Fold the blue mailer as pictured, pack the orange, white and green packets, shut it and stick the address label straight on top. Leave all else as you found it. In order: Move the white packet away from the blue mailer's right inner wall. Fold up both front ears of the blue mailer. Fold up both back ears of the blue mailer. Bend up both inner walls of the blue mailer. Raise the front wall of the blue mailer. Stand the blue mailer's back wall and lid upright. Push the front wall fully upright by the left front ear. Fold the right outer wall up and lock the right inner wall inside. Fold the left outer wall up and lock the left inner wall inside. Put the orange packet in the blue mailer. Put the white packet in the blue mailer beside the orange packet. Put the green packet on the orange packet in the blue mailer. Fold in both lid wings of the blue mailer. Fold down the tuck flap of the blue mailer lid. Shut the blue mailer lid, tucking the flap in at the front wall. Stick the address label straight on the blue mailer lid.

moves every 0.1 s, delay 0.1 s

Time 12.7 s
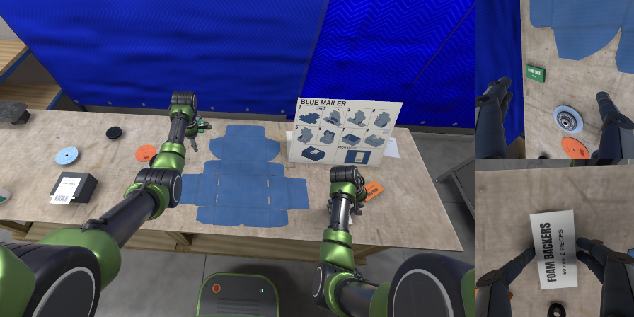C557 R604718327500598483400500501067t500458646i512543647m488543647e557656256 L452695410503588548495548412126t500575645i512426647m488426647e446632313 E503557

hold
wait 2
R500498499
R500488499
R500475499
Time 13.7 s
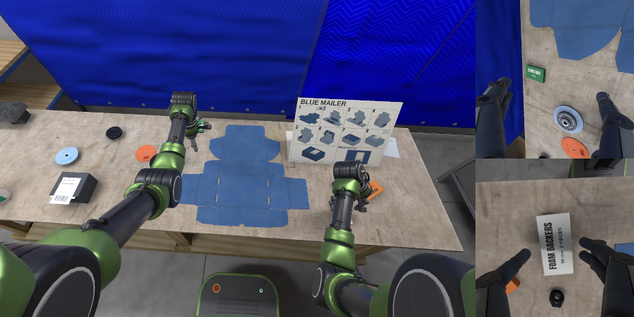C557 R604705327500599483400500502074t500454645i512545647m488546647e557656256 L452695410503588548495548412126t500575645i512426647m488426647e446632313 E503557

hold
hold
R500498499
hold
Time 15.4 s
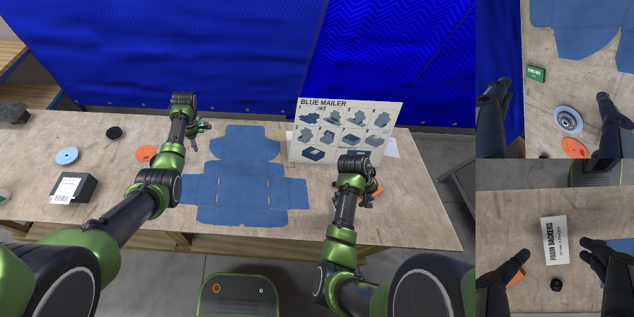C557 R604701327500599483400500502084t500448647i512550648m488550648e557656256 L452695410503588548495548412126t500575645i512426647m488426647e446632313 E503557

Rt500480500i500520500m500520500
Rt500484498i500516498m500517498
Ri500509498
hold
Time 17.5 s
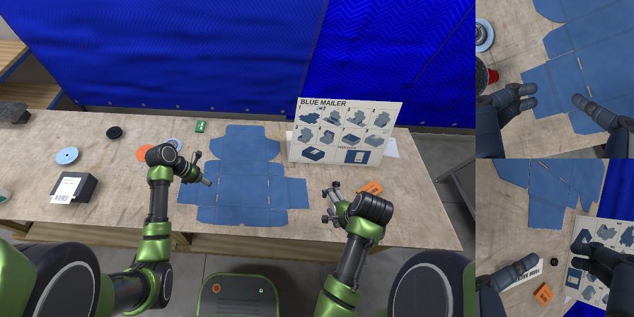C557 R576689325489571569493430571042t500470629i512529631m488530631e542655223 L457697350506595530592507460042t500529632i512470633m488470633e442657253 E503557

R472500496497541527500 L505501438485476480500t500500498i500501498m500501498
R472500496494540527500 L505501441485478481500t500500499i500500499m500500499
R472501496491539528500 L504500456489485486500t500499500
R472503496489538528500 L503500474
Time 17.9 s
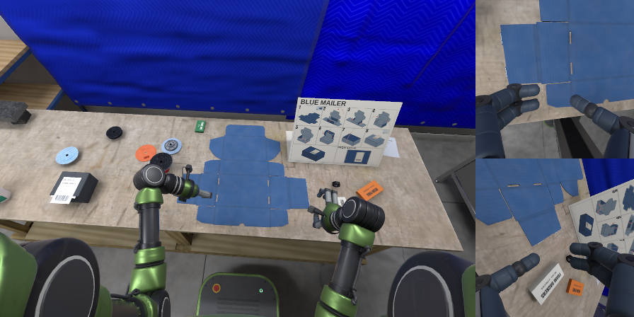C557 R568689325500571570543437565040t500471630i512528630m488528631e542654219 L459697332520596518597483485040t500529629i512472630m488472630e444657238 E503557

R473504497486537528500 L501499489497497496500
R473506498483536528500
R473506499480535529500 L500500499i500500501m500500501
R473508499478533529500
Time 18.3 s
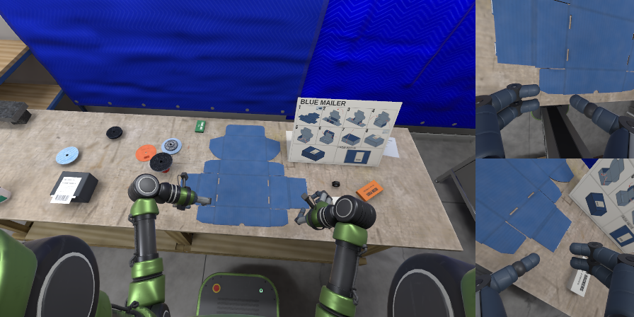C557 R559691324503581558580463547040t500471630i512528630m488528631e545654220 L459697327524596515597477491040t500529629i512472630m488472630e445656236 E503557

R473509498476531529500
R473510498474530529500
R473512498472528529500
R475513499472525527500
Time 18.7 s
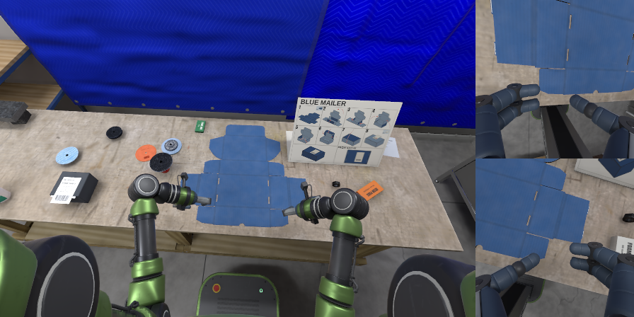C557 R551694323493593536598500520040t500471630i512528630m488528631e547656226 L460697327524596515597477491040t500529630i512472631m488472631e445656236 E503557

R482510499479518520500
R490505499487510512500
R496502498
hold
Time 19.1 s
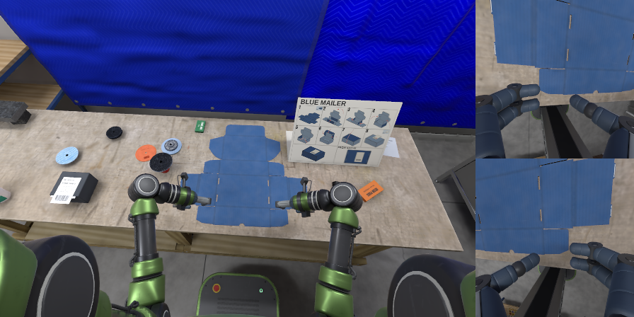C557 R545697323478596518597522499040t500471630i512528630m488528631e548656231 L460697327524596515597477491040t500529630i512472631m488472631e445656236 E503557

hold
hold
hold
hold
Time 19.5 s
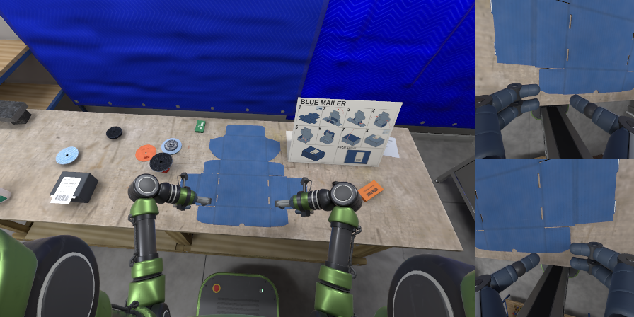C557 R545697323477596517597523499040t500471630i512528630m488528631e549656231 L460697327524596515597477491040t500529630i512472631m488472631e445656236 E503557

hold
hold
R500499499
L499499498
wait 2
L500500499
hold
R500508499498500500500 L500508499498500501500
R500523500493500499500 L500523500493500502500
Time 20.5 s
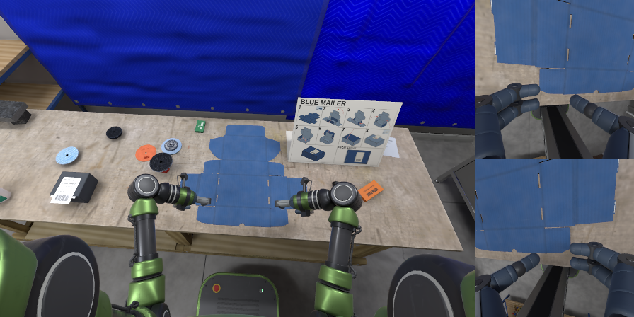C557 R545697323477596517597523499040t500471630i512528630m488528631e549656231 L459697327524596515597477491040t500529630i512472631m488472631e445656236 E503557

R500538500489500499500 L500538500489500502500
R500547501486500498500 L501547501486500503500
R500543500487500498500 L501542501487500503500
R500528500 L501528500
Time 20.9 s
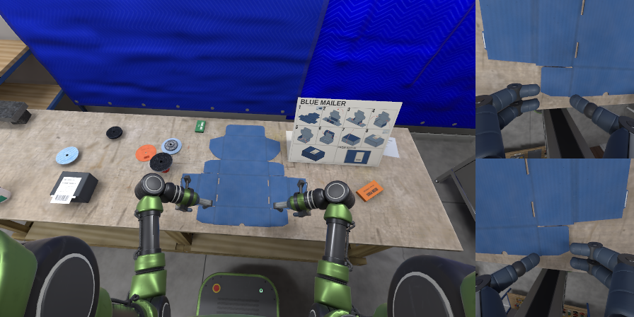C557 R545708323478597507597522496040t500471630i512528630m488528631e550657235 L459708327522597504597478493040t500529630i512472631m488472631e444657240 E503557

R500514498495500499500
R500504498
hold
hold
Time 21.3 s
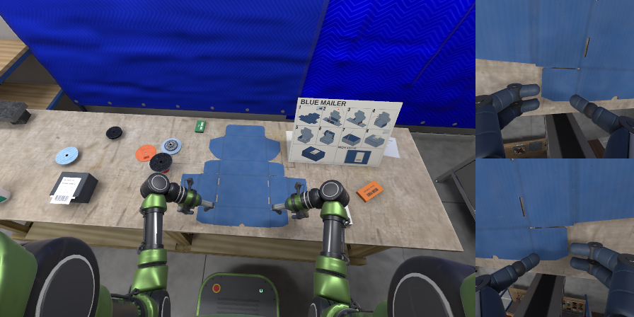C557 R545713322479598501598521495040t500471630i512528630m488528631e551657238 L460713327520598499598480494040t500529630i512472631m488472631e443657243 E503557

hold
R500504500 L499504500
R499509500 L499509500
R499518499 L500518499
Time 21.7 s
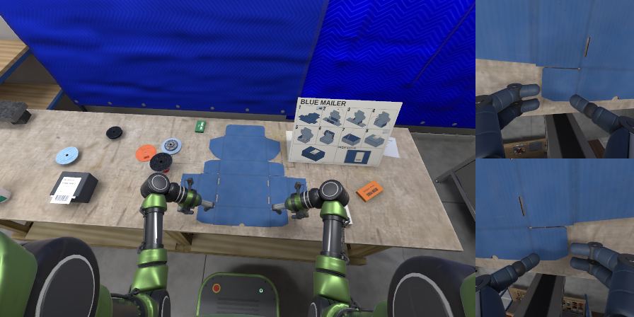C557 R545714323479598500598521495040t500471630i512528630m488528631e551657238 L459714327520598499598480494040t500529630i512472631m488472631e443657243 E503557

R498524498 L501525499
R498523498 L502524499
R498517499 L502518499
R497510500 L504510499
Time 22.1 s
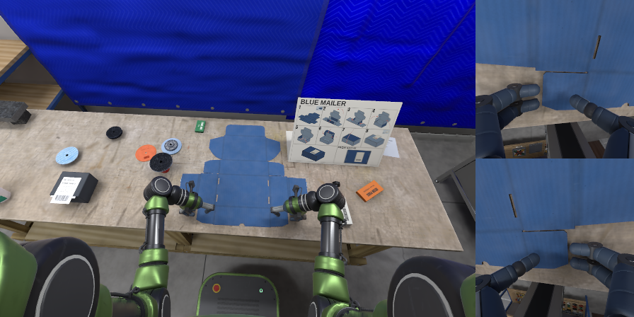C557 R544721322479598500598521495040t500471630i512528630m488528631e551657239 L460721327520598499598480494040t500529630i512472631m488472631e443657244 E503557

R495505500 L505504499
R494501500 L507501498
R493499499 L507499498
R494496499 L505496498
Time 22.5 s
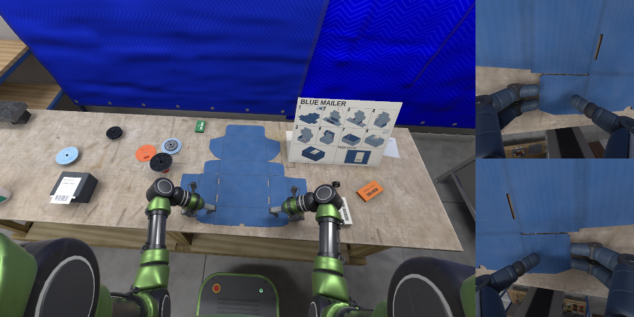C557 R543722323479598501598521495041t500471630i512529630m488529630e551657239 L461722327520598499598480494041t500529630i512471631m488471631e443657244 E503557

R496491499 L504491499i500501499m500501499
R496487499i500498500 L504487499
R495482499i500497500m500496500 L505483499i500504499m500503499
R491478499i500496500 L509478498m500504499
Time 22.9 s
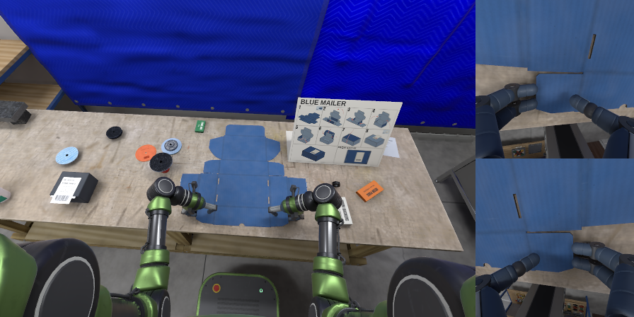C557 R542720323480598501598520495043t500471630i512531631m488531631e551657238 L462720327520598499598480494043t500529630i512469631m488469631e443657243 E503557

R486474499i500495499m500495499 L514474498500500499500i500505499m500505499
R479473499i500494498m500493498 L521472498i500506498m500506498
R473473499500500501500i500492498 L526473497i500508498m500508498
R467477500i500491498m500490498 L532476497i500510498m500509498
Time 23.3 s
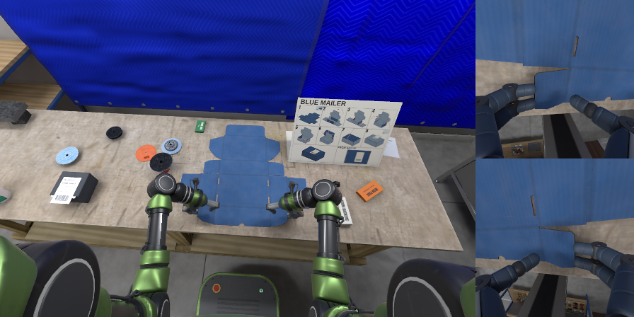C557 R539712323480598501598520495045t500471630i512533631m488533632e551657237 L466712327520598499598480495045t500529630i512467631m488467631e443657243 E503557

R463482500500500502500i500490498m500489498 L536482497i500510498m500510498
R461490500500500505500i500491499 L538490497499500496500i500509499m500509499
R461499500500500508500 L538499497499500492500i500505501m500505501
R465509500500500512500i500499502 L534509497499500488500
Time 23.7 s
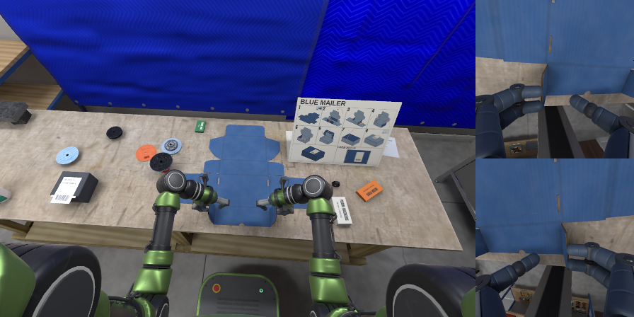C557 R528706324479598501598521495034t500471630i512522627m488522627e552657237 L476706327521598499598479495034t500529630i512478627m488478627e442657243 E503557

R470518500500500514500i500502503m500502503 L530518497499500486500i500498503m500498503
R477527500i500505504 L523527498499500489500i500494504m500494504
R483531501i500506503m500506504 L517531499i500494504m500494503
R490532500i500505501m500505502 L510532499i500494502m500495501
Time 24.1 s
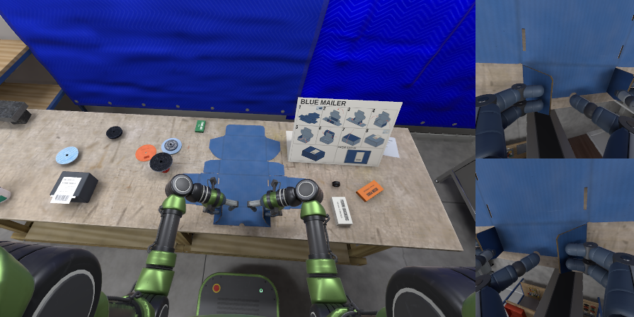C557 R519712324467594501594533495036t500471630i512524630m488523630e552657237 L486712326533594498594467495036t500529630i512476630m488476630e442657242 E503557

R494532499m500505502 L506531498i500495502
R497523498501500501500m500505501 L503523498
R499514498 Li500497501m500499500
Ri500501500m500504501
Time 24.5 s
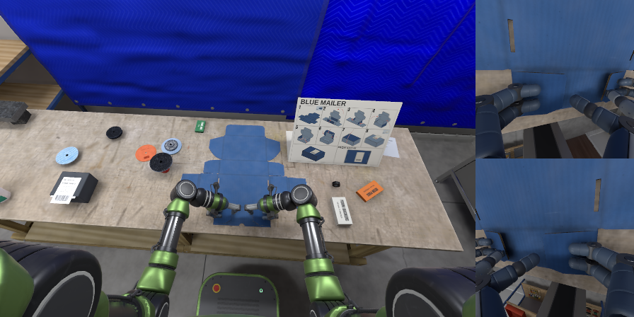C557 R517720324466594502594534495039t500471630i512527630m488527631e553657238 L487720326534594498594466495039t500529630i512473631m488473631e442657244 E503557

Li500497501
Li500496501
Ri500502501
R500499499m500505502 L500498499m500498501
R500480499 L500479499
R501458500 L499457500i500496502
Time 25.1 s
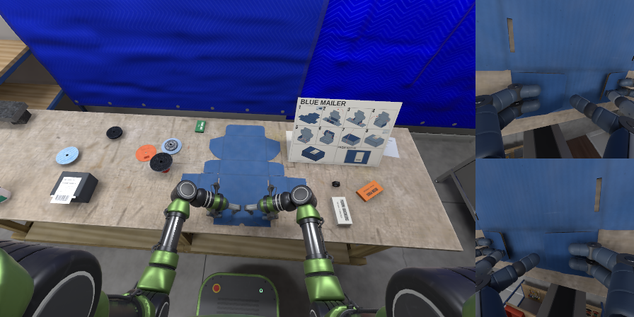C557 R517720324466594502594534495039t500471630i512527630m488527630e553657238 L487720326534594498594466495039t500529630i512473630m488473630e442657244 E503557

R506440503m500504501 L493439504
R513435507500500500500 L487435510500500501500m500501500
R521448523500500498500m500498499 L480449527500500502500i500502499m500501500
R528465540499500496500i500499500m500497499 L476466546500500504500
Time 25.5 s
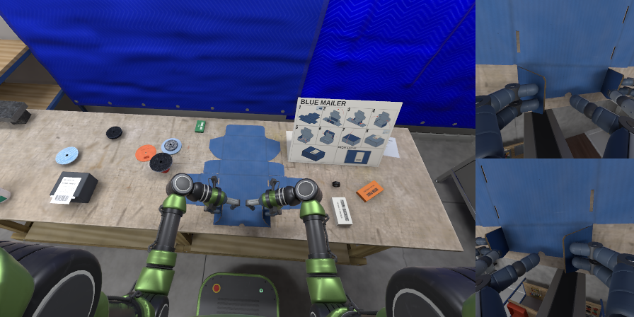C557 R518706325466594502594534495042t500471630i512529631m488532632e552657237 L486705327534594498594466495042t500529630i512469632m488471631e442657243 E503557

R532481555499500494500 L474482561500500505500i500503499
R533491563499500494500 L473491568500500506500
R533495566500500493500m500499500 L473495571500500507500
R533497565500500493500 L473497570501500507500
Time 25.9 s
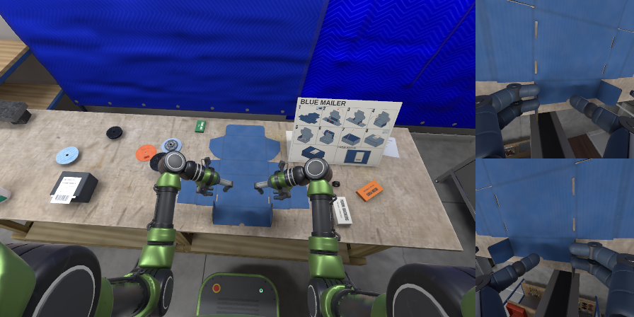C557 R529697342471596501596529495040t500471630i512528631m488529631e554656257 L477697345529596498596471495040t500529630i512472631m488472631e442656264 E503557

R534499563500500493500 L473499568501500507500
R534504562500500494500 L473504567501500506500
R534516559 L473515564
R532529553 L474528558
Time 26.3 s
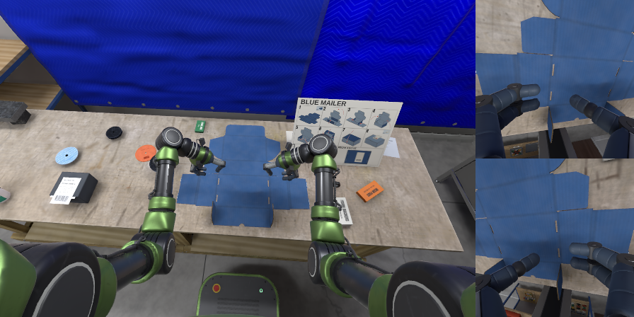C557 R538697359477597501597523495040t500471630i512528631m488529631e557653272 L470697364523597498597477495040t500529630i512472631m488472631e442652279 E503557

R525545540 L479545544
R516555526 L486556529
R508555512501501499500 L493555514501500501500
R502547504 L497547504
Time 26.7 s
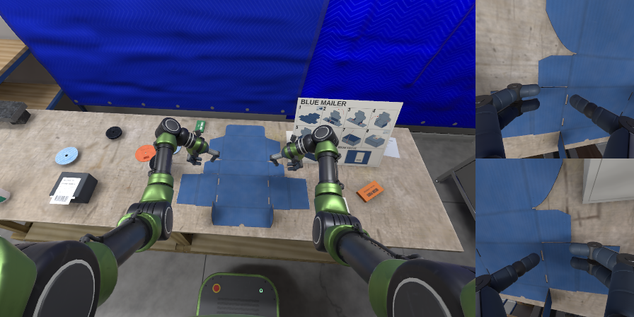C557 R547711373478598500597522495040t500471630i512528631m488529631e561644289 L463711380521598498598479495040t500529630i512472631m488472631e439643298 E503557

R500532499 L500533499
R498520498 L501520498
R497510499 L503510498
R495504500 L505504499
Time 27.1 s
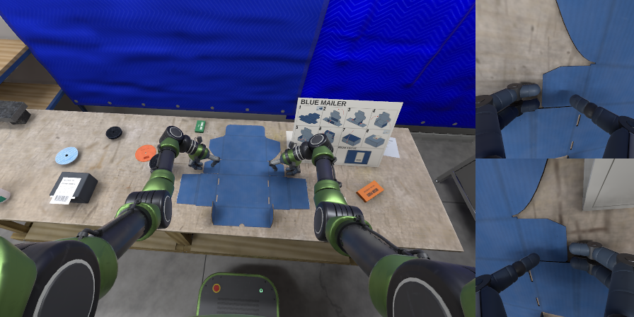C557 R547721374479598501598521494040t500471630i512528631m488529631e562643292 L463721381521598498598479494040t500529630i512472631m488472631e439641301 E503557

R493501500 L507501499
R493500499 L507499499
R494496499m500499500 L506496498
R495492498 L504491498
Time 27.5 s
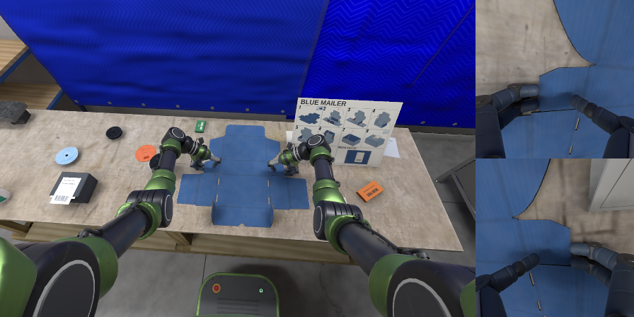C557 R546722375479598501598521494041t500471630i512529631m488529631e561643292 L464722382520598499598480495041t500529630i512471631m488471631e440641302 E503557

R495487498i500499499 L505486498m500501499
R494482499i500498499m500497499 L506482498m500503499
R491477499i500497499 L510478497i500504499
R486474499i500496498m500495498 L514474497i500505498m500505498
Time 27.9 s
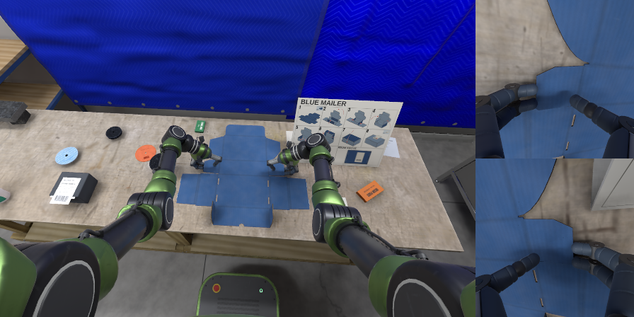C557 R545719375479598501598521494043t500471630i512531631m488531632e560644290 L465718381520598499598480495043t500529630i512469632m488469632e440643299 E503557

R479472499i500495498m500494498 L521472497
R473472499i500493498m500492498 L527472497i500507498m500507498
R467476500i500492498m500491498 L533476496i500508498m500508498
R463481500i500492499m500491499 L537482496m500508499
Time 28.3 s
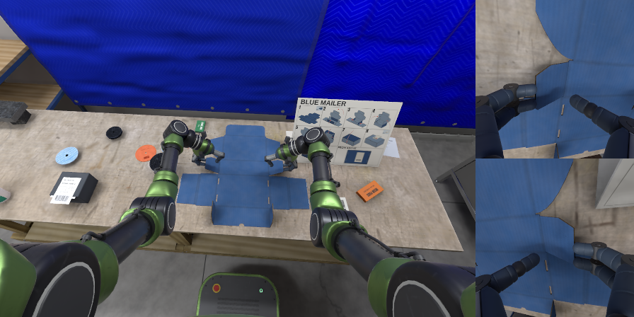C557 R540710376480598502598520494043t500471630i512531630m488532630e558645289 L470709382520598500598480495043t500529630i512469630m488469630e443644298 E503557

R461490500500499504500i500493500m500492500 L538491496499500496500i500507500m500507500
R461499500500499507500 L538499496499500492500
R465509500500500511500i500499502m500498502 L534509496499500489500i500501502m500501502
R469519500500500513500i500503503m500501503 L530518497499500487500i500498503m500498503
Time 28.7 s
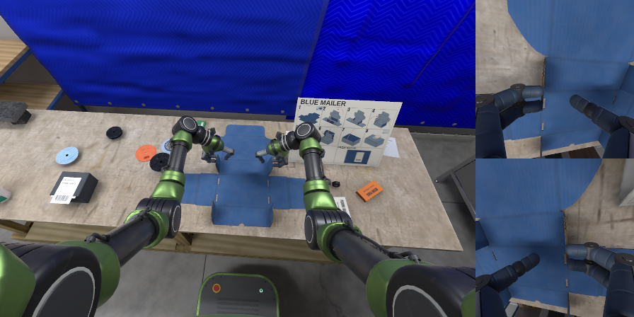C557 R528705377477597502597523495033t500471630i512521627m488521627e554645289 L482705381523597499597477494033t500529630i512479627m488479627e446644298 E503557

R477528500500500511500i500505504m500504504 L523528497499500489500i500495504m500495504
R483532500i500506502m500506503 L517532498i500494503m500494503
R490531500m500505502 L511532498i500495502m500496501
R494530498i500503500m500505501 L506530497i500495501m500497500
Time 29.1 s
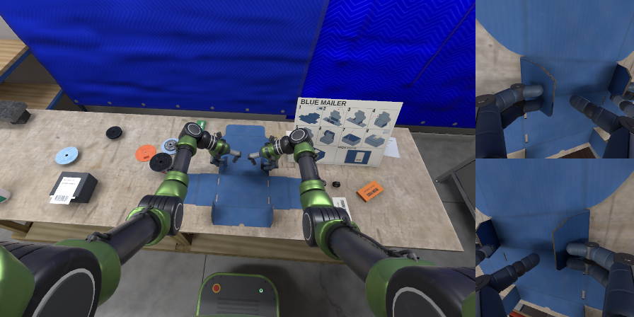C557 R521713376467594501594533495037t500471630i512526631m488525631e554644291 L489713380533594498594467495038t500529630i512475631m488474631e447642299 E503557

R498522497m500504501 L503522497
Rm500504501 L501513497
Li500497501
Li500497501
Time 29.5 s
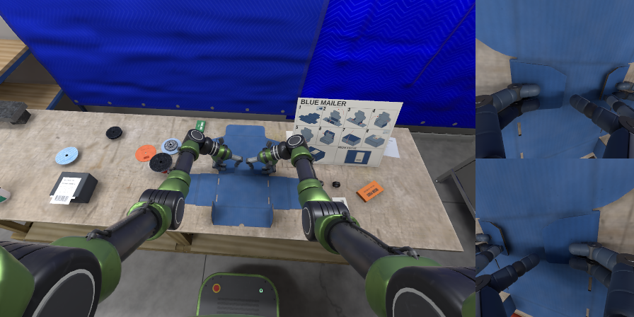C557 R520720376466594502594534495039t500471630i512527630m488527631e554642294 L490720380534594498594466495039t500529630i512473630m488473630e447641302 E503557

Rm500504501
hold
R500498499i500502501 L500498499m500498501
R500478499m500505502 L500478499i500496502
R502455498 L498454498
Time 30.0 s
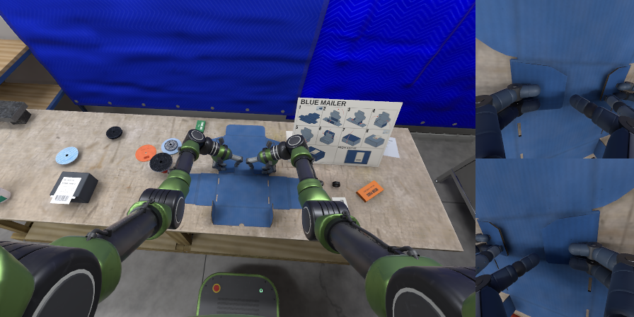C557 R520720377466594502594534495040t500471630i512527630m488528630e554642294 L490720380533594498594466495040t500529630i512472630m488473630e447641302 E503557

R510436495 L489436495500500500500
R521432489500500498500i500499500m500501500 L477432489500500502500m500501500
R536446477500500495500i500499500m500498499 L460446478500500505500i500502499m500501500
R550464467499500492500m500497499 L447463469500500508500
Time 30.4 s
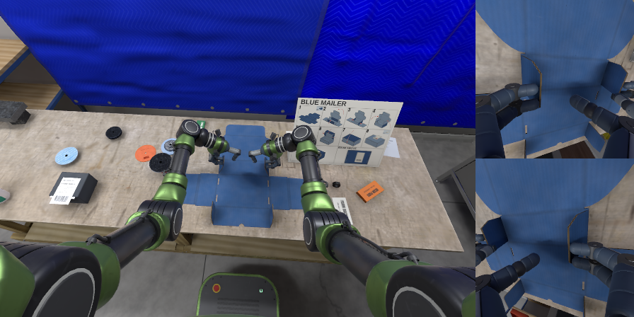C557 R523702375467594502594533495042t500471630i512528631m488531632e554646287 L486702379533594498594467495042t500529630i512469632m488472631e446645295 E503557

R560482460499501490500m500497499 L437481462500500510500i500503499
R565493458499500490500 L433493460500500510500
R567504458499500492500 L430504461500500508500
R567513459 L429513463
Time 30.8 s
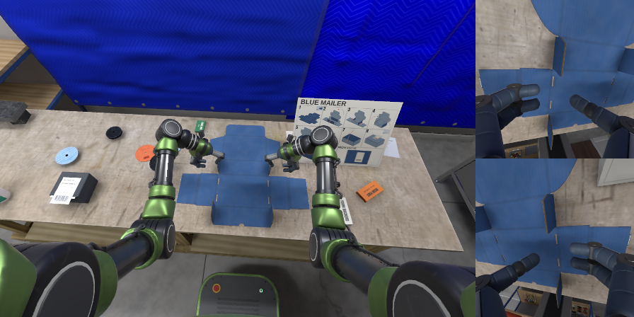C557 R541696364476597502597524494040t500471630i512528631m488529631e558650277 L468696369524597499597476495040t500529630i512472631m488472631e441650285 E503557

R567521461 L428521466
R565528464 L431528469
R554541471 L443541476
R540553479 L457553483
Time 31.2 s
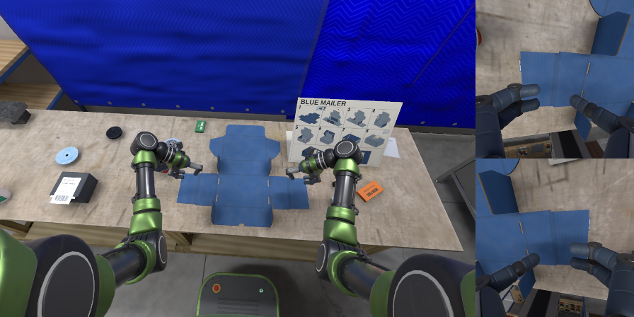C557 R562703352479598501598521494040t500471630i512528631m488528631e561653270 L446703359521598499598479495040t500529630i512472631m488472631e437653277 E503557

R523555487 L476555490
R510548494 L488548495
R502533497 L497534498
R499520499 L500521498
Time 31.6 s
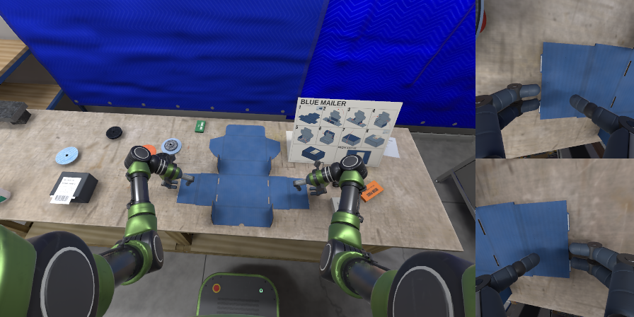C557 R569719348478598501597522494040t500471630i512528631m488528631e564653269 L438718356521598499598478495040t500529630i512472631m488472631e434653276 E503557

R497510499 L503510498
R495504499 L505504498
R493501499 L507501499
R493500499 L507499499
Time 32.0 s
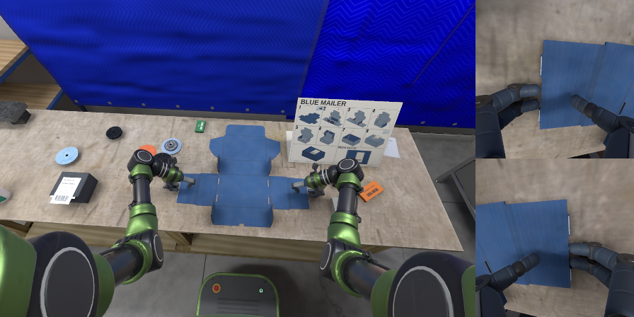C557 R568722349479598501598521494040t500471630i512528631m488528631e564653269 L439722356521598499598479495040t500529630i512472631m488472631e434653276 E503557

R494496499 L506496499
R496492499 L504492499
R496487499 L504487499
R495483499i500497499m500497499 L505483498m500503499
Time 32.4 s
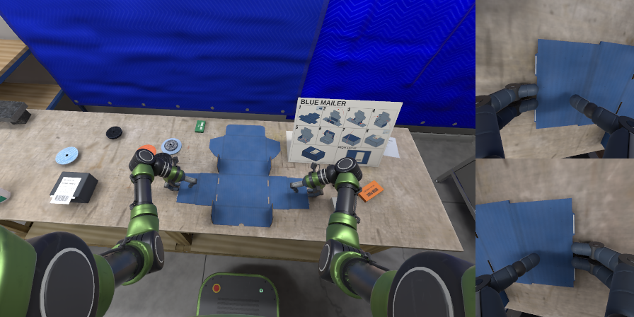C557 R567721348479598501598521494042t500471630i512530632m488531631e563653269 L440721356521598499598479495042t500529630i512470631m488470631e434653276 E503557

R492479499m500496499 L508478498i500503499
R488475499i500495498m500495499 L512475497i500504498m500504498
R482473500 L518473497i500506498m500506498
R476472500i500493498m500493498 L524473497m500507498
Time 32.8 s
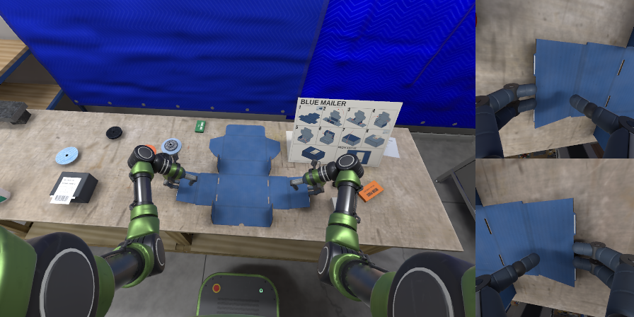C557 R565714349480598501598520494044t500471630i512532632m488532631e562654267 L442714356520598499598480495045t500529630i512468631m488467631e436654274 E503557

R469474500m500492498 L530475497i500508498m500508498
R465478500i500491497m500490498 L535478497i500509498m500510498
R461484500i500490498 L539484496i500510498m500510498
R460491501500500503500m500491500 L540491496499501498500m500509500
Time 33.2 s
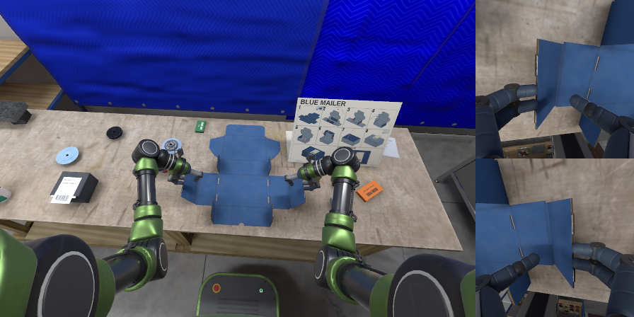C557 R556705350481598501598520494039t500471630i512527628m488527628e559654266 L451705356520598500598480494039t500529630i512473628m488473628e438655273 E503557

R460500501500500509500 L539500497499501492500i500505501
R462507501501500515500i500499502m500499502 L537507497499500486500i500501503
R466516500500500515500m500502503 L534516497499500485500i500498503m500498503
R470524500i500504503m500505504 L530524497i500495504m500495504
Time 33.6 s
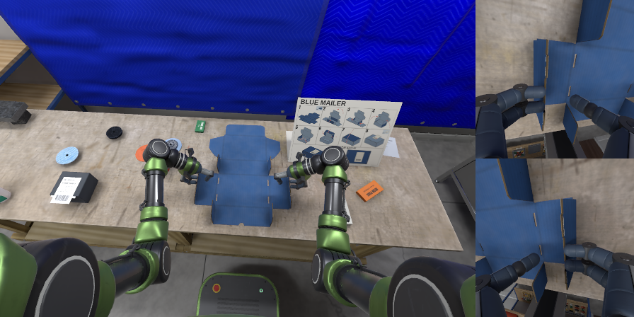C557 R546705351473596502596528495032t500471630i512520627m488519627e558655265 L461705355527596499596473494031t500529630i512481627m488481627e440655272 E503557

R476530500i500507504m500507505 L524529497499500494500i500492505m500493505
R481527500i500506502m500506503 L519527498i500494503m500494502
R488520499m500505502 L512520497i500495502m500495501
Rm500505501 Li500496501
